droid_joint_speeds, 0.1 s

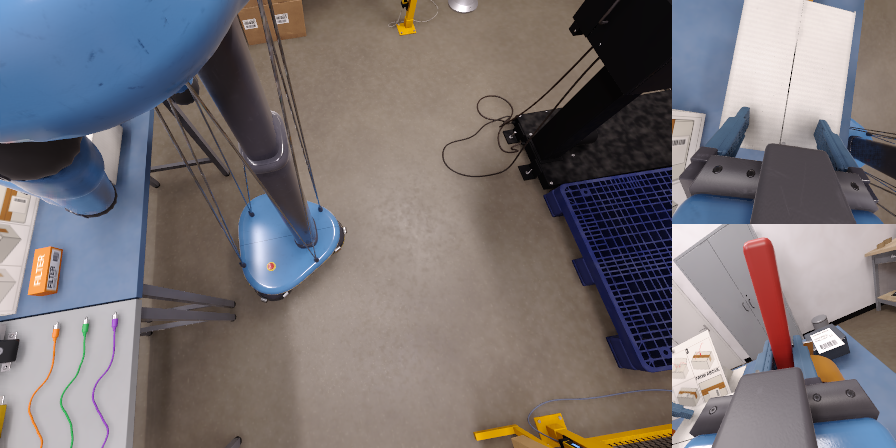R joints 48 -3 99 84 -45 -67, 524 -477 1078, 100 -6 0, -6 -96 -26, 26. L joints -29 29 72 28 -86 -62, 532 -154 982, -3 -52 -86, -100 5 0, 94. Torso joints 786. Base. Camera -240 488 1692, -3 -33 -94, -98 20 -4

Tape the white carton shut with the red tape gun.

[-0.03, -0.03, 0.02, 0.00, 0.03, 0.00, 1.00, 0.00, 0.00, 0.00, 0.00, 0.00, 0.00, 0.00, 0.000, 0.000, 0.000, 0.00]
